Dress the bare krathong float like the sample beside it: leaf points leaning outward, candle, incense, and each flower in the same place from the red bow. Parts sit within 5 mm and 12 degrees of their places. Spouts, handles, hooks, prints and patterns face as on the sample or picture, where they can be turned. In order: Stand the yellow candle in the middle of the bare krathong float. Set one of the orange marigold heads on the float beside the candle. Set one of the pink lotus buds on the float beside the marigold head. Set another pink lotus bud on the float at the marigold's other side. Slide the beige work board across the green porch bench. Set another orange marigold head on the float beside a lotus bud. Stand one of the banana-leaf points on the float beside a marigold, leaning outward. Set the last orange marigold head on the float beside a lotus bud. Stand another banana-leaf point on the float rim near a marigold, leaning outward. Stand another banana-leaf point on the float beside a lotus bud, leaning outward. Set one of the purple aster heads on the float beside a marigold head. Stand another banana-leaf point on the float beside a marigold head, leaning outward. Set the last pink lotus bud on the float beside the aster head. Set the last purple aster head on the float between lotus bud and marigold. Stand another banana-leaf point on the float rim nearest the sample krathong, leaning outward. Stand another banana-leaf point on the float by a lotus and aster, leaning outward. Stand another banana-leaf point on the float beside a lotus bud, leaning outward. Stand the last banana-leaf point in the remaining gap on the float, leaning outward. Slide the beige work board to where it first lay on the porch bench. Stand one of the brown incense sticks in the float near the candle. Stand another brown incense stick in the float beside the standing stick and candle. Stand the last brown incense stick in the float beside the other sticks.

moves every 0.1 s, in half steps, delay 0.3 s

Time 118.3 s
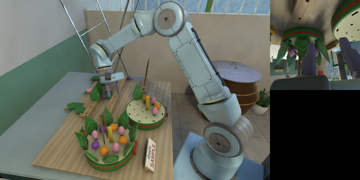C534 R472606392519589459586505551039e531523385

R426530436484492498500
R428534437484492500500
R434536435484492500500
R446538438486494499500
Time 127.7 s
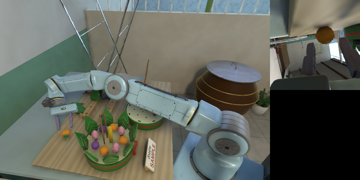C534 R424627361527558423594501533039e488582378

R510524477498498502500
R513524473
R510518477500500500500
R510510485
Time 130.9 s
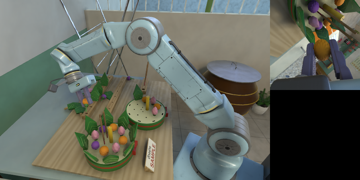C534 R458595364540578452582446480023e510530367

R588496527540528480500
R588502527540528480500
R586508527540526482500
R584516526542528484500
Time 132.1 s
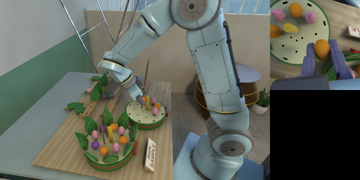C534 R512603381555584500523485404023e536507348

R504528502
R500510500
hold
hold
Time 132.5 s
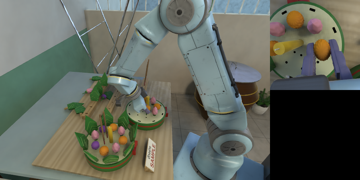C534 R517615383557582508514500401023e531510349

R498498496
R497500494500500498500
R498504496
R500506498
R502508498
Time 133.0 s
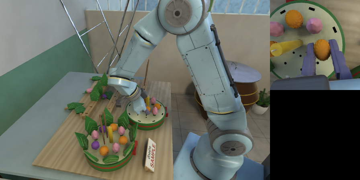C534 R517615382556582507514499401023e530510349

R502510498
R502510500
R500508500
R500506500
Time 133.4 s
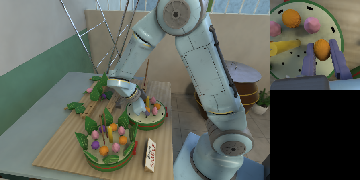C534 R517617382557582508514499401023e529511349

hold
R500504500
hold
hold
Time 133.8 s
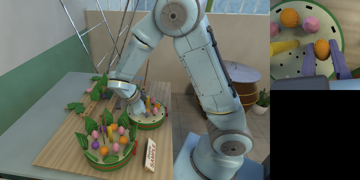C534 R517618382557582508514499401023e528511349

hold
R500504500
R500512500
R500520500
R500524500
R502524500
R502520500
R500514500502500500512
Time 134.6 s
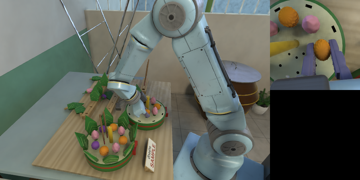C534 R517619382557582508514499401023e527512350

R500508504
R499506506
R499502506
hold
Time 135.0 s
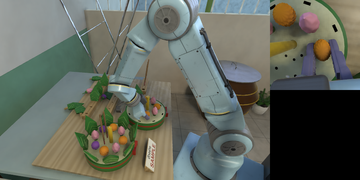C534 R517622382557581508514500401024e524514350

hold
hold
hold
hold
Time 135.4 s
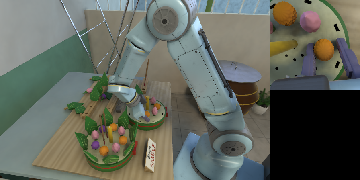C534 R517623382557581508514500401035e524514350

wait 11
R500502504
R497498506
R487482505
R474462499498498502500
R461452504491492505500
R452452515485486509500
R438456534479476514500
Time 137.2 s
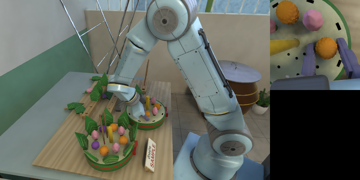C534 R516621383557581508514500401035e525514350

R427462547472468517527
R420470554470464519500
R418478558472462521500
R416484562474460524500
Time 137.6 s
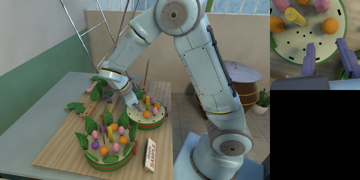C534 R505611387551586505525491404035e529511352

R416490562474460524500
R415494564475458526500
R415498566479458526500
R417502564481458526500e479550568
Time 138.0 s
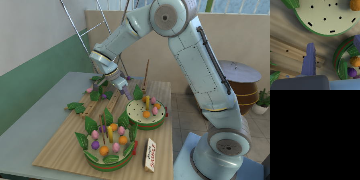C534 R487605399536593498554477419062e526515361

R416506562481458526500
R417510564483458528500
R418518562487458529500
R422528557489460529500
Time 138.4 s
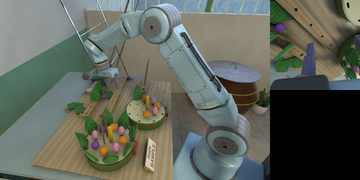C534 R468604413520597491580478444062e521525375

R433538546489464527500
R455544528494474520500
R477544512497486512500
R492526499
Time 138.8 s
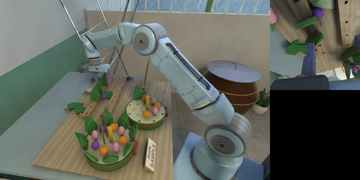C534 R451607427504599483596492474062e514541389

hold
R500500500
hold
R500506500
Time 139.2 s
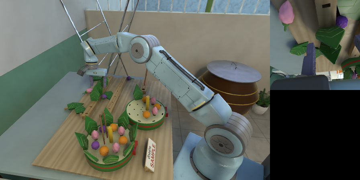C534 R444615430497598480599501487062e512550395

R498520498
R496534496500502498500
R499540494
R501534494
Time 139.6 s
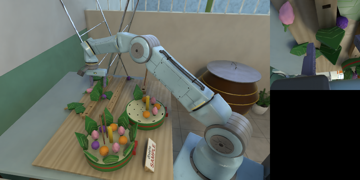C534 R444616430497598480599501487062e511550395

R504520496
R504508496
R504500498
hold
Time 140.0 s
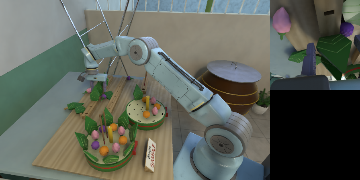C534 R444623429497598480599500486062e510552395

hold
R500500500500500500477
hold
hold
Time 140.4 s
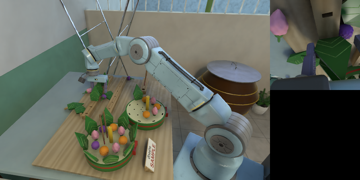C534 R445624429497598480599500486062e511551395

hold
hold
hold
hold
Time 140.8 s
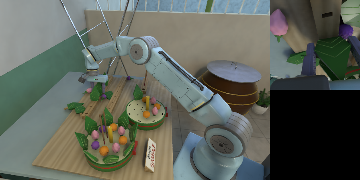C534 R445624429497598480599500486050e511551395

hold
hold
R498502500500500500494
R498498500
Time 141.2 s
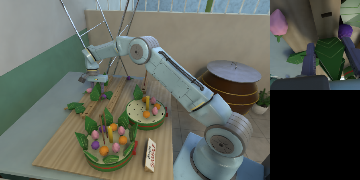C534 R445624429498598480599500486043e511551395

R498482502
R498462502
R502448502502502500500
R506440503502504500500
R522424496500512500500
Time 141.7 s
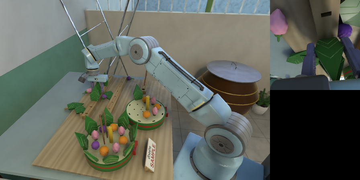C534 R445623429498598480599499486042e511551395

R543412490502520498500
R566414486502526496500e561412472
R580428482502530496500e572410467
R591444479502530498500
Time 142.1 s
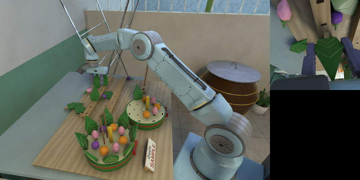C534 R447609429497598481598500482041e514544392

R597454473502528498500
R601466474502528496500
R603476474502530498500
R605486474502530498500
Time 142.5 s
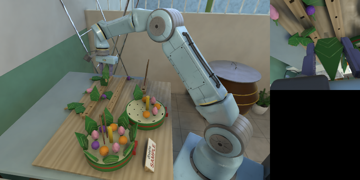C534 R463593425494599484592499461041e529524384

R607494474500528498500
R605502474500528498500
R605508472502530498500
R605518472502530498500
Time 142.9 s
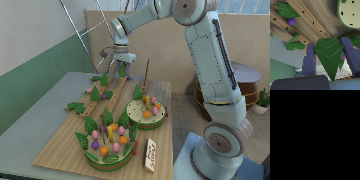C534 R486587419492599488581499441041e546510372

R603528474500530500500
R599540476500528500500
R591550477500528500500
R576566481500528500500
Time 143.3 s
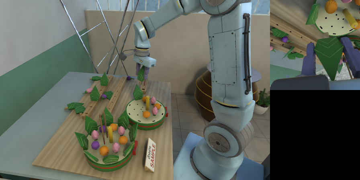C534 R510589413490599491566500425041e559502361

R557576488500526500500
R535570491500516500500
R517554496500508500500
R506530499
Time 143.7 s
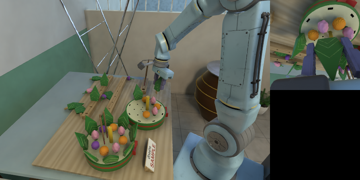C534 R529601409487599494548501412041e566500356

hold
hold
hold
hold
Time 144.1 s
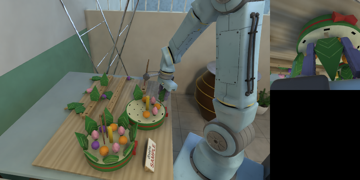C534 R534613407487599495540501408041e564501361

hold
R500502496504502502500
R501504494508502503500
R500504496506502503500
R500506498
